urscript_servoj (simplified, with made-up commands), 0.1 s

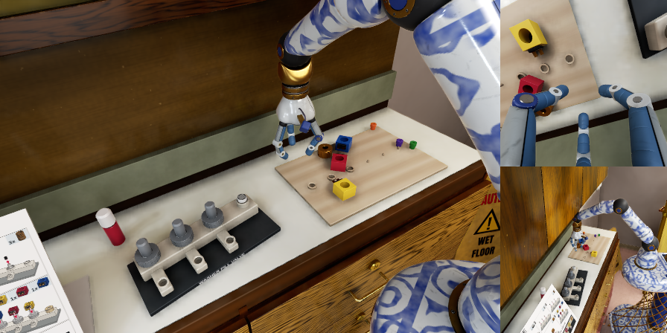R joints 10 37 -18 88 13 58 -46, 537 -195 103, 0 0 -100, 97 26 0, 53, tips 0 -35 147, 30 17 147, -30 17 147. Torso joints 586. Base. Camera 198 358 562, 53 -58 -62, -78 -61 -9
servoj([0.1799, 0.6376, -0.3057, 1.5304, 0.2186, 1.0083, -0.8065])
rq_move(159)
set_thumb([0.000, -0.035, 0.147])
set_index([0.030, 0.017, 0.147])
set_middle([-0.030, 0.017, 0.147])
set_torso([0.586])
set_base([0.000, 0.000, 0.0000])

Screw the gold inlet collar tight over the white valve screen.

servoj([0.2865, 0.6857, -0.3040, 1.4594, 0.2169, 1.0321, -0.9064])
set_thumb([0.000, -0.034, 0.147])
